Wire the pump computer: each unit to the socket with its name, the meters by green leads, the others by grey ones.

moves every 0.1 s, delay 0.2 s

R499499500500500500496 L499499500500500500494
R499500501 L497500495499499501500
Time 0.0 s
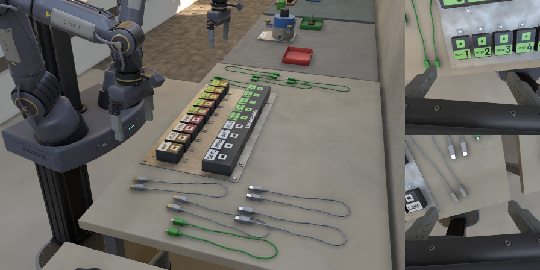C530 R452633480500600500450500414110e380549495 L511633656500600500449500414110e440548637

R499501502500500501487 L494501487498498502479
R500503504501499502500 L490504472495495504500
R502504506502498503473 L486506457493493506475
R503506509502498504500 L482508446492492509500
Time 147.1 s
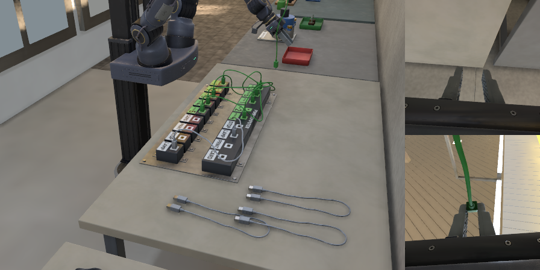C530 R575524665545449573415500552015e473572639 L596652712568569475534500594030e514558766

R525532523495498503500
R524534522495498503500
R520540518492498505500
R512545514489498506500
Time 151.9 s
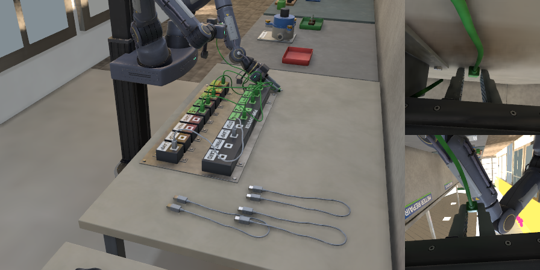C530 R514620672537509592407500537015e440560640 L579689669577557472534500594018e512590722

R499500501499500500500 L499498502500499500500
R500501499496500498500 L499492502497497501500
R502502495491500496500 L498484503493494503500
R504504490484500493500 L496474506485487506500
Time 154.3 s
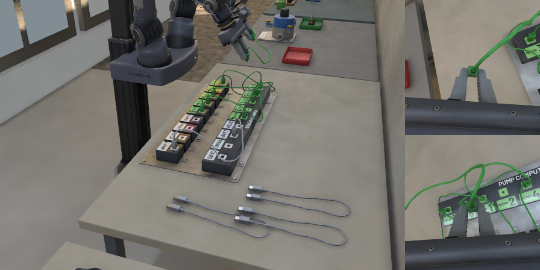C530 R537634616551586494453522415015e439554649 L549639697560578482442527423015e500551769

R504501487488493500500 L487493512488485508500
R502500494494497500500 L493496506
R500500499498499500500 L498498503498498501500
hold
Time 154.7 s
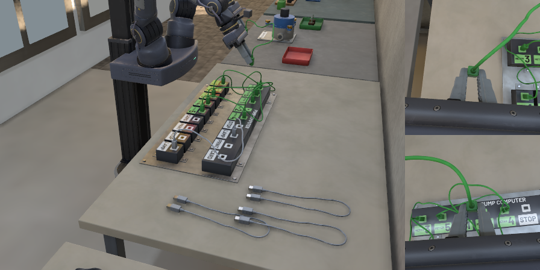C530 R540635608554582481466501406015e442555648 L542636703554582480465501406015e496548779

R499499501
L499499501500500500500
hold
hold
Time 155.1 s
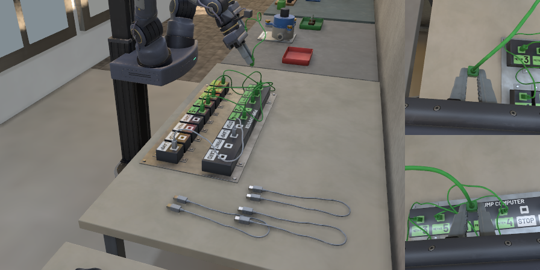C530 R540635608554582480466500406015e442555648 L542635703554582480465500406015e495548780

hold
hold
hold
hold
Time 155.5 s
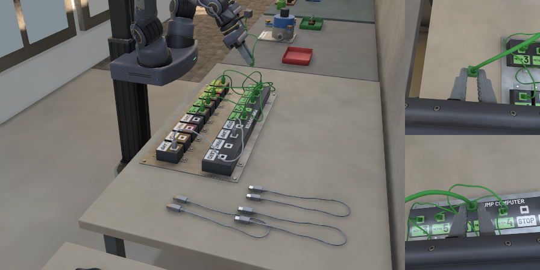C530 R540636608554582480466500406015e442555648 L542635703554582480466500406015e495548780

hold
hold
hold
hold
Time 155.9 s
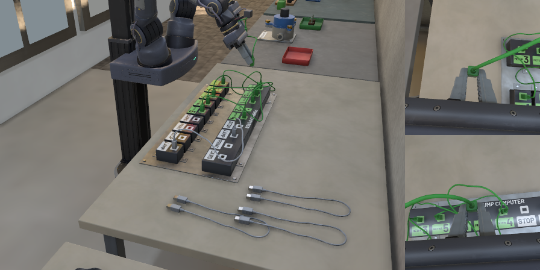C530 R540636608554582480466500406015e442555648 L542635703554582480466500406015e495548780

hold
hold
hold
B500498500
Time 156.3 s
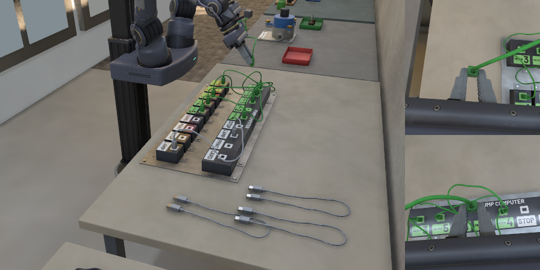C530 R540635608554582480466500406015e442555648 L542635703554582480466500406015e495548780

B498489501
B496474502
B494459503
B492448504
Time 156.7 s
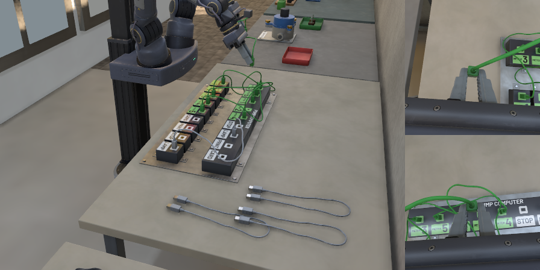C530 R539635606554582480466500406015e442555646 L541635701554582480466500406015e495548779

B491444504
R500498502 B491443504
B492450504
B494461503
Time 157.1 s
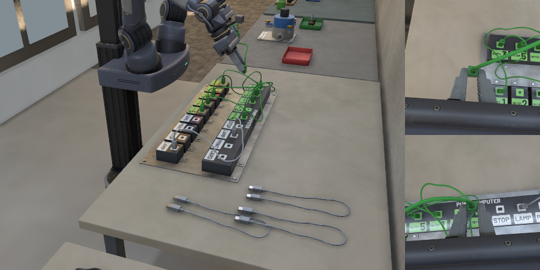C530 R530635587554582481467500406015e433555629 L531635683554582481467500406015e485548762

B496476502
hold
hold
hold
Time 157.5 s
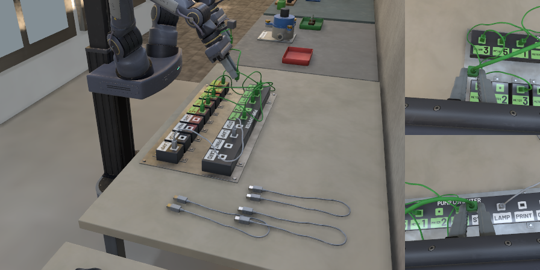C530 R524636575555582482468501405015e426555614 L524635670554582482467501405015e476548748

hold
hold
hold
hold
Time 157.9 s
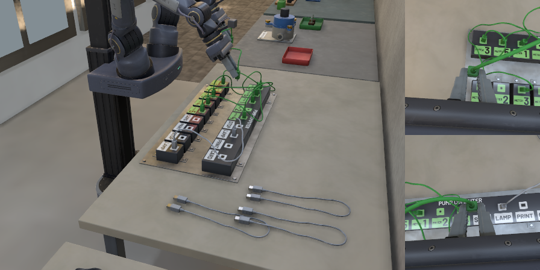C530 R524635576554582481468500405015e426555614 L525635671554582481467500405015e476548748

hold
hold
hold
R500505509 L497503497
R502513519 L494509492
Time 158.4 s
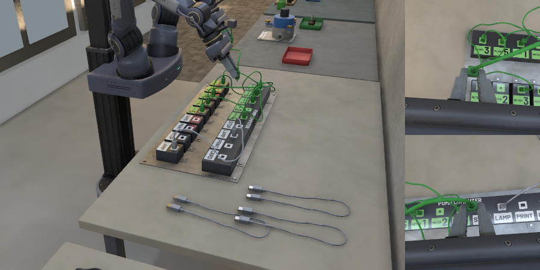C530 R524635576554582481468500405015e426555614 L524635671554582481467500405015e476548748

R504525533 L489517484
R505534543 L486524478
R506540547499500500500 L483529473499500499500
R506542545499500499500 L482531471
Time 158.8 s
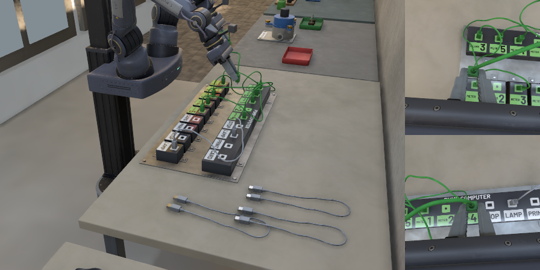C530 R525643585554582481468500405015e428555615 L522641666554582482468500405015e477548743

R507543535 L483531474
R507544526 L485532477
R509539516 L488534481499500500500
R512530507 L490536485
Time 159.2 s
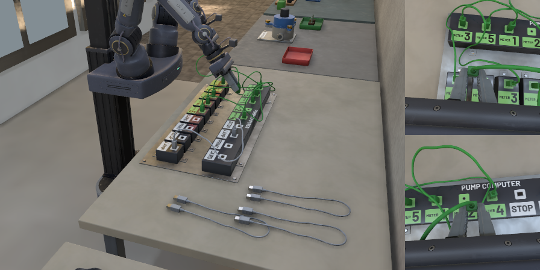C530 R528661601555581481468500405015e442555622 L515654655555581481468500405015e478553725

R515520499 L492534490
R517510495 L494529494499501500500
R516503495 L496522497
R511499496 L499513500
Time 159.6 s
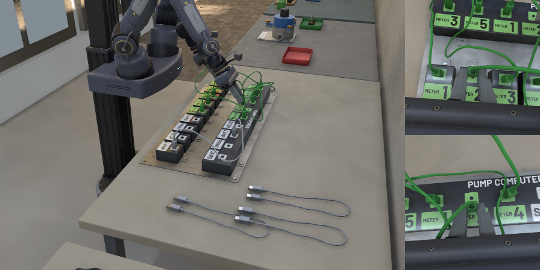C530 R533672604555581481468500405015e461559633 L512667649555581481468500405015e476559710

R506498498 L499506501
R503498500
hold
hold
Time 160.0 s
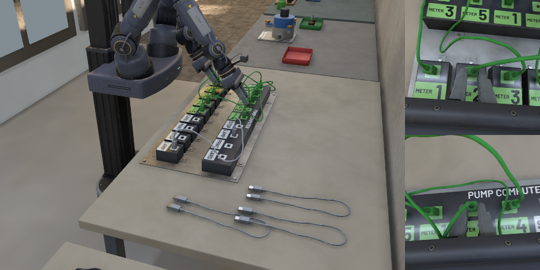C530 R538673602555581481467500405015e462562629 L511674648555581480467499406015e476562705

hold
hold
R499500502
hold
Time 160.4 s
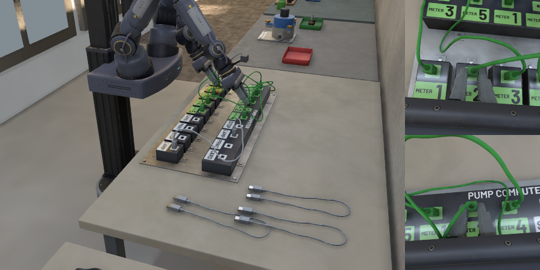C530 R538673602555581481467500405015e462562628 L511674648555581480467499406015e476562705

hold
R499499502
hold
hold
hold
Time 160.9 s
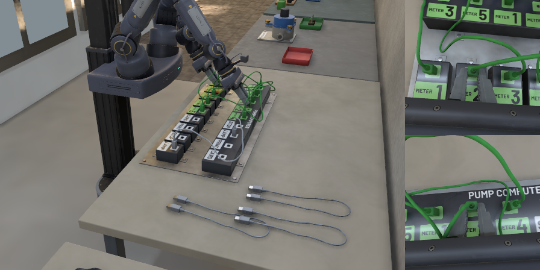C530 R538673602555581481468500405015e463562629 L511674648555581480467499406015e476562705

R500500501 L500500501
R500502501 L500502502
R500504501 L501505502
R499505501 L500506502
R499505501 L499505502
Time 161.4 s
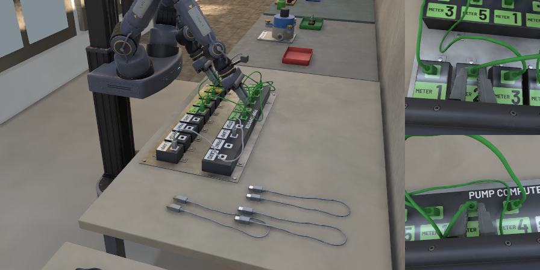C530 R538674602555581481467500405015e463562629 L511674648555581480467499406015e476562705

R499505501 L499505502
R500506501 L500506501
R500508501e511505510 L500507501
R500509500e512506509 L500508501
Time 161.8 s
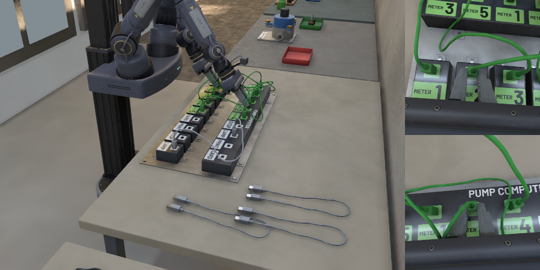C530 R538676602555581481468500405015e466563631 L511676648555581480467499406015e475563703

R500511500e510507505 L500510501
R500513500e510507503 L500512501
R500514500e510508503 L500513501
R500516500500500502500e512509502 L500512501
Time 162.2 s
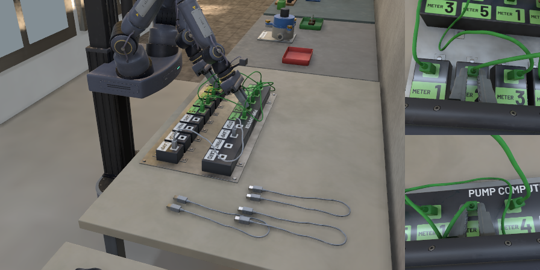C530 R538677602556580480467500405015e468564634 L511677648556580479467499406015e475564702

R500518500 L500515501
R501501500500500500500 L501500500500500500500
R500501500500500502500 L500501500501500502500
hold
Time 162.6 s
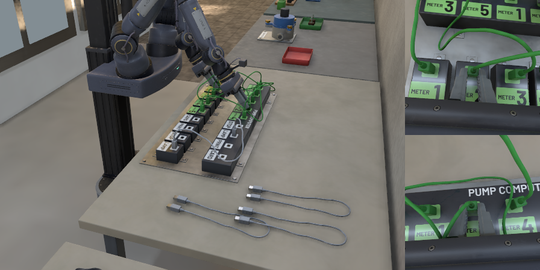C530 R538678602557580480467500405015e471565636 L511678648557580479467499406015e474565701

hold
hold
hold
R499499501 L499499501
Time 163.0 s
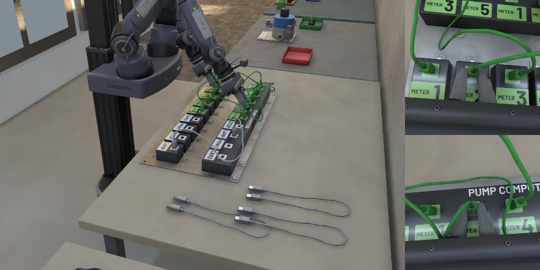C530 R538678602556581480467499405015e469564635 L511678648556581480467499406015e475565702

hold
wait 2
R499499501500500500515 L499499501500500500515
hold
hold
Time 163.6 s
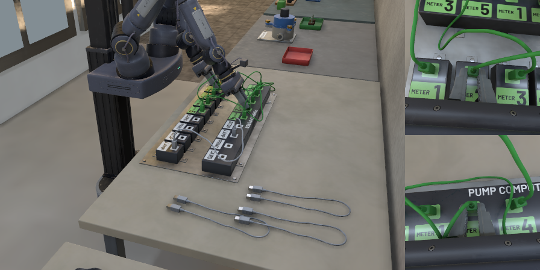C530 R538678602556581480467499405015e469564635 L511678648555581480467499406015e475564702

hold
hold
L500500501
L500500501
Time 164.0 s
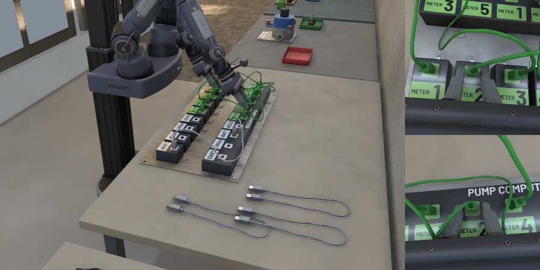C530 R538678602556581480467499405030e469564635 L511678648555581480467499406030e475564702

R497496502 L497495502
R493490503499500501500 L492487504500500501500
R488477503495499503500 L488472508
R484462502490499504500 L487455512500499502500
R488456501485498506500 L500451515501499503500
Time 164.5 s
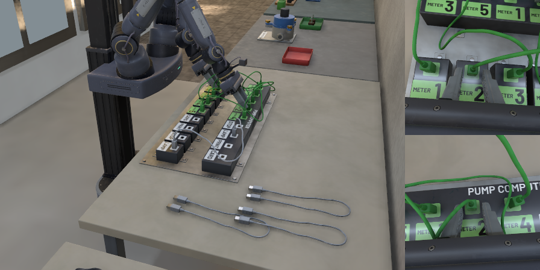C530 R537676602555581480467499405030e467563635 L510676648555581480467499406030e475563703

R497457501480496509500 L520459517501500504500
R513468503481496510500 L543475518502500504500
R529481510485497510500 L558488519502499504500
R542490517492500509500 L568495520502499504500
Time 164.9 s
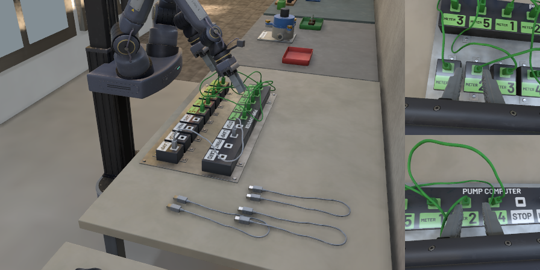C530 R533662603551580469471482406030e456554642 L509660653552583481468499405030e477554720

R548495523499503506500 L570498520501500504500
R551497527506504503500 L568498518501500504500
R551498529510504502500 L566498516502500504500
R551498530513504501500 L565497514502500504500
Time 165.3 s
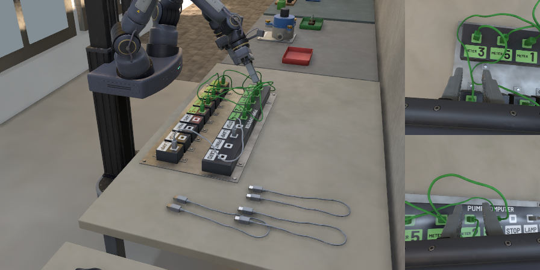C530 R548655609540580456476462410030e464558645 L537655662546587484468499405030e490556730

R553498532515504500500 L567497514502500504500e537526510
R553498532517503500500 L565498514501500504500e536530507
R550497531517501499500 L562498513501499503500e533532503
R541496525515501498500 L551497511501499502500e526528499
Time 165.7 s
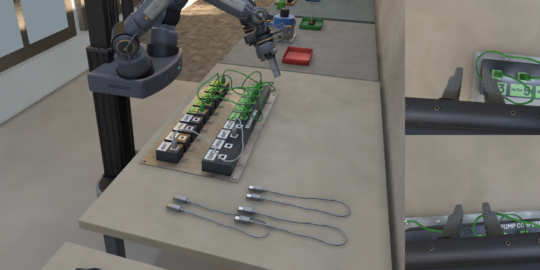C530 R570654621535588468472478407030e478570643 L565654668541590486469499405030e504565735

R528496518511500497500 L537498508501500502500
R515497509506500498500 L520498504
hold
R500499501
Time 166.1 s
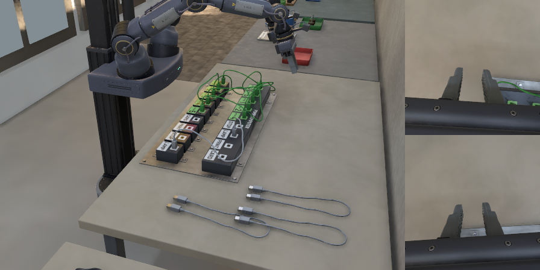C530 R587654632535593487470498405030e489585641 L586654673536592488470499405030e515576736

hold
hold
hold
hold
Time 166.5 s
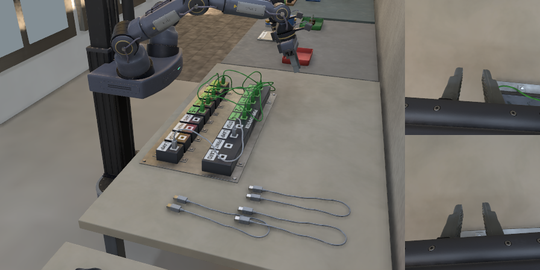C530 R589653633536593488470500405030e490586641 L588654673536592488470499405030e516577736

R499499499 L499499499
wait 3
L498499500
B500496500
B500491500
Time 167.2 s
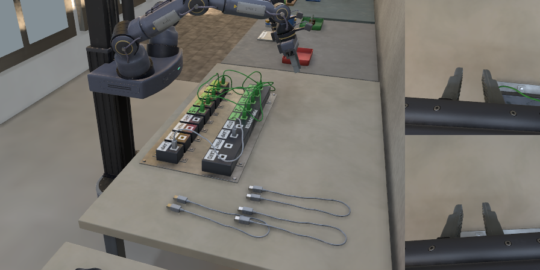C530 R589653633536592488470500405030e490586641 L588654673536592488470499405030e516577736

B501484500
B501477500
B501470500
B501464500
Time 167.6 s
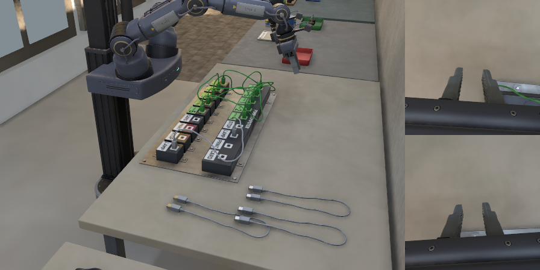C530 R588653629536592488470500405030e489586638 L587653669536592488469499405030e515577733

B501459500
B501454500
B502449500
B502443500
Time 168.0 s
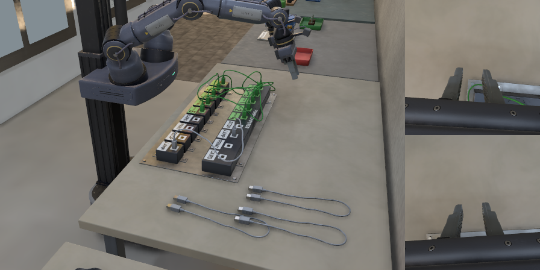C530 R583653614536592488470500405030e485586624 L582654654536592488470499405030e511577719

B502438501
B502435501
B502432500
B502429500
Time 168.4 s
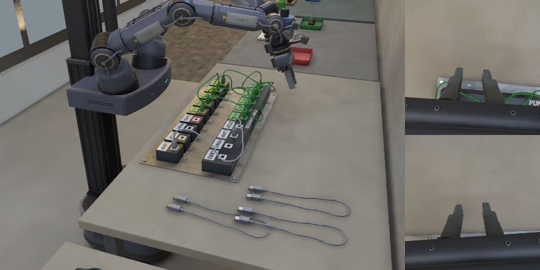C530 R576653591536593488470500405030e478586602 L575654631536592488470499405030e504577697

B502428500
B502426500
B502424500
B503422500
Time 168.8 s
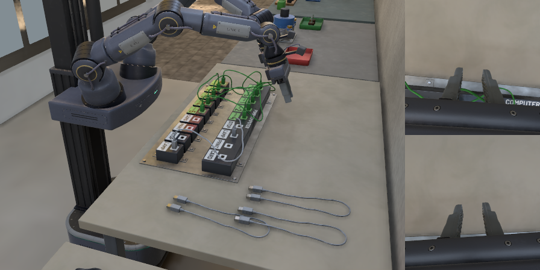C530 R567653563536592488470500405030e469586574 L567654603536592488470499405030e495577669

B503424500
B502424500
B502425500
L499499501 B502425500
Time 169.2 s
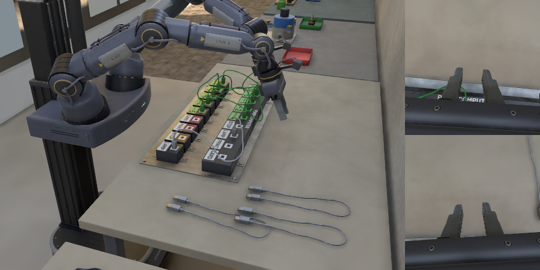C530 R558653532536592489470500405030e460586544 L557654572536592488470500405030e486577639

B503428500
B502431500
B502433500
B502437501
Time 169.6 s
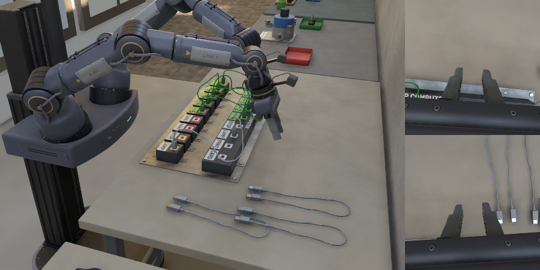C530 R550653506536592489470500405030e451586515 L549654546536592488470500405030e477577609

B502442501
B502448500
B501453500
B501458500
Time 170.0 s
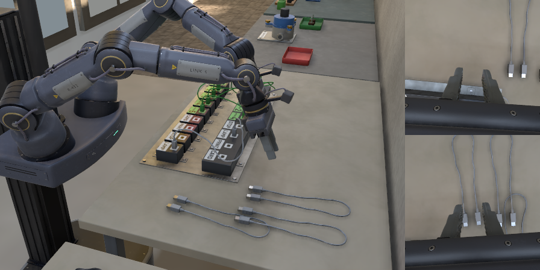C530 R542653479536592489470500404030e443586490 L541654519536592488470500405030e469577584

B501463500
B501470500
B501476500
B501482500
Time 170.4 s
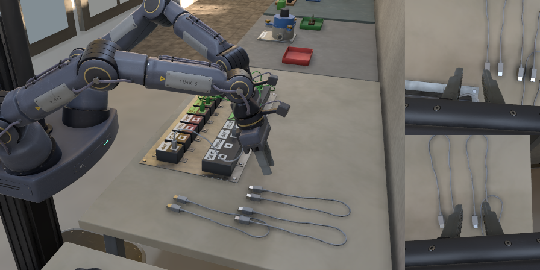C530 R537653463536592489470500404030e438586472 L536654503536592488470500405030e464577567

B500488500
hold
hold
hold
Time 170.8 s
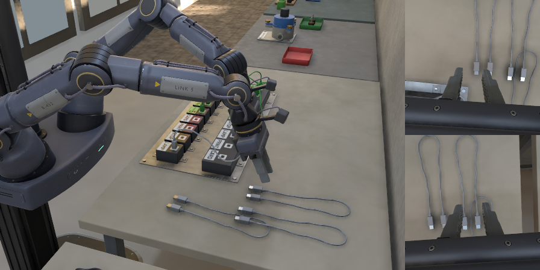C530 R535653456536593489470500404030e436586465 L534654496536592488470500405030e462577559

hold
hold
hold
R496506501
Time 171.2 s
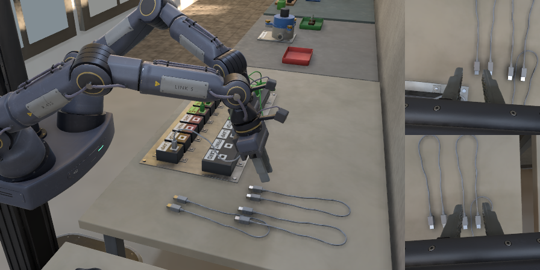C530 R535653457536592489470500404030e436586465 L534654497536592488470499405030e462577559

R493515501
R488529500
R485540500500500499500
R483546501
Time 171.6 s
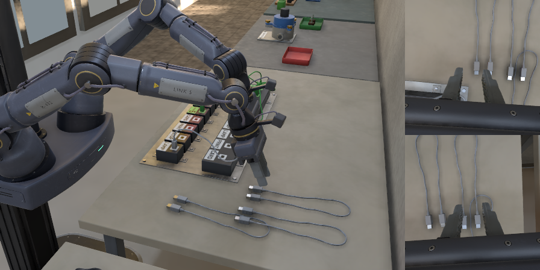C530 R533658457536592488470500404030e435586464 L534654497536592488470499405030e462577559

R484544501500501499500
R487535501
R491522501
R495510501
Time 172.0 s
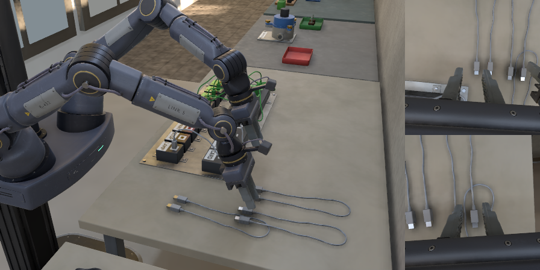C530 R527676457537592488470500405030e435586463 L534654497536592488470499405030e462577559

R498502501
hold
hold
R496505502501499504500
R492512503503499508500
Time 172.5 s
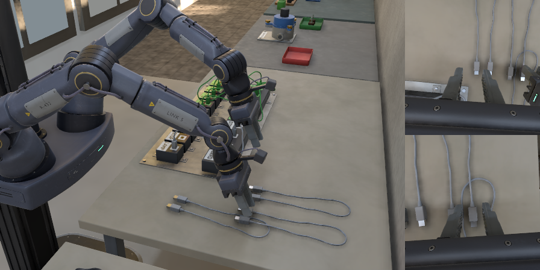C530 R526680457537592488470500405030e436587463 L534654497536592488470499405030e462577559

R491517503503500510500
R493517502502500508500
R496513503
R498510501501500501500
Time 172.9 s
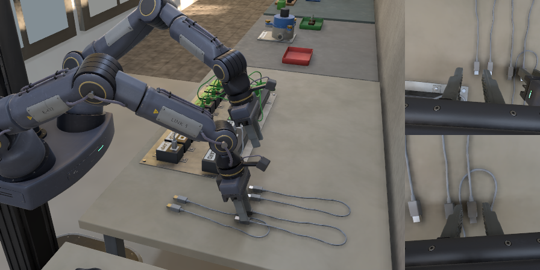C530 R523686458527596491470500405030e438591462 L534654497536592488470499405030e462577559

R498505500
R499502500500500500470
R499500500
hold
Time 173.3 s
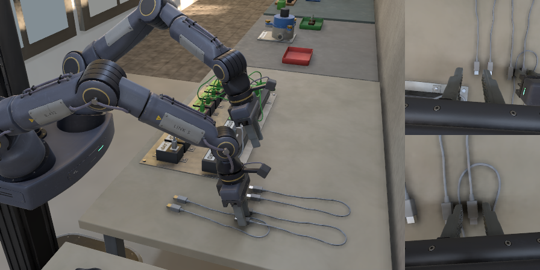C530 R523690459525596492470500405030e439594462 L534654497536592488470499405030e462577559

hold
hold
hold
R498497500
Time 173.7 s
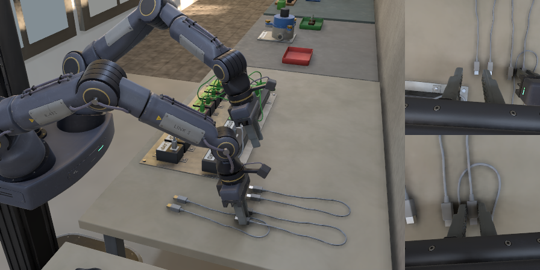C530 R523690459525596492470500404016e439595462 L534654497536592488470499405030e462577559

R495491501
R490484502
R481479504
R470478506
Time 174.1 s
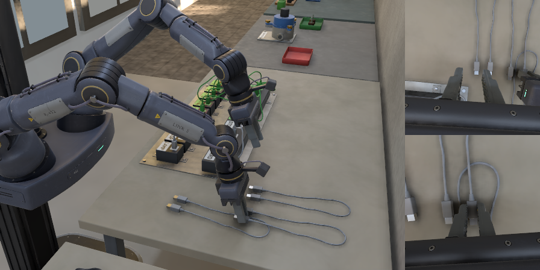C530 R522688459525596492470500404015e439593462 L534654497536592488470499405030e462577559

R455484509
R442493511
R435499512500500501500
R433500513
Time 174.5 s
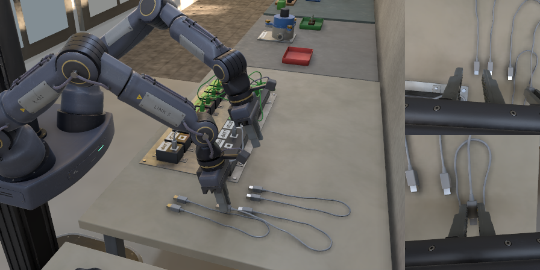C530 R507681461526596492470500404015e431580462 L534654497536592488470499405030e462577559

R433500513
R433500513
R438503513
R446506511
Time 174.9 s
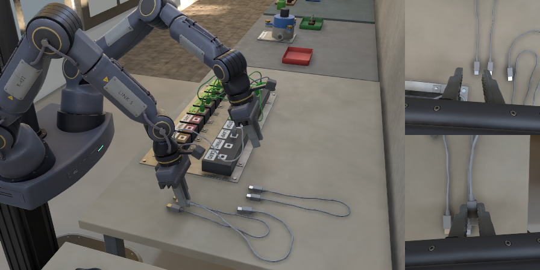C530 R480681466526596492470500404015e418565465 L534654497536592488470499405030e462577559

R462513507
R477518504
R486519503
R491514502500500500512
